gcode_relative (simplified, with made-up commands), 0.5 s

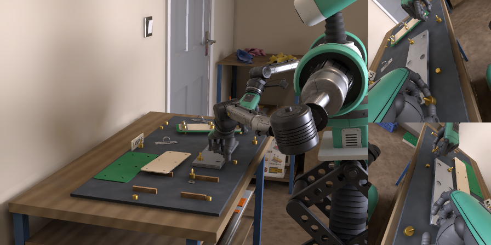R 330 -154 57, 0 0 -100, 27 96 0, 20, tips 17 22 106, 17 72 108, 6 44 74, -10 40 66, -21 40 58. L 342 146 38, 0 0 -100, -34 94 0, 5, tips 18 -32 107, 18 -59 109, 6 -44 69, -10 -40 60, -21 -40 54. Base. Camera -4 1742 600, 28 -92 -26, -96 -29 1

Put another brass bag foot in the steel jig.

T1 G91 G1 X-14.1 Y-6.2 Z-11.1 A0.0 B-0.2 C4.2 S20.5
T1 M100 (little) -0.2 -1.0 0.8
T2 G91 G1 X25.5 Y-97.6 Z0.3 A0.0 B0.0 C0.0 S0.0
T2 M100 (middle) 0.1 -0.1 -5.2
T2 M100 (ring) 0.2 -1.2 -3.7
T2 M100 (little) -1.0 -1.2 -3.9
